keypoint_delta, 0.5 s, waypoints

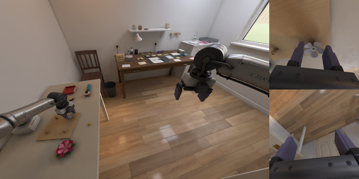R 242 275 289, 0 100 0, 100 0 -9, 94. L -481 569 399, 0 100 0, 28 0 96, 47. Base. Camera 614, 0 63 77, 100 0 0

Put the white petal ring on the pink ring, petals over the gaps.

L509474478501500494499499503 B500500500
